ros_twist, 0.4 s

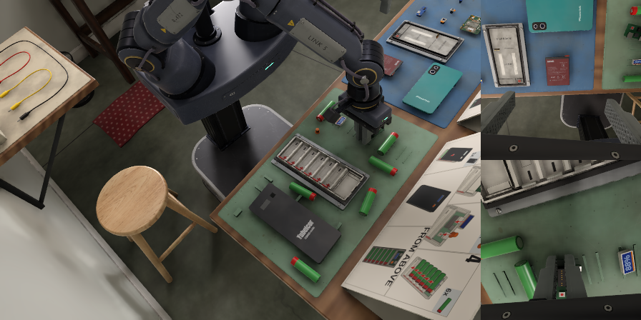R 516 58 22, 11 0 -99, -99 6 -11, 9. L 410 280 235, 0 0 -100, 0 -100 0, 110. Base. Camera 780 -364 742, -51 20 -84, 63 75 -20

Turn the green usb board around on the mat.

right_twist: {linear: {x: 0.001, y: 0.000, z: 0.045}, angular: {x: 0.00, y: 0.00, z: 0.03}}
right_gripper: {position: 0.000}
left_twist: {linear: {x: 0.000, y: 0.000, z: 0.000}, angular: {x: 0.00, y: 0.00, z: 0.00}}
left_gripper: {position: 0.110}
cmd_vel: {linear: {x: 0.000, y: 0.000}, angular: {z: 0.000}}
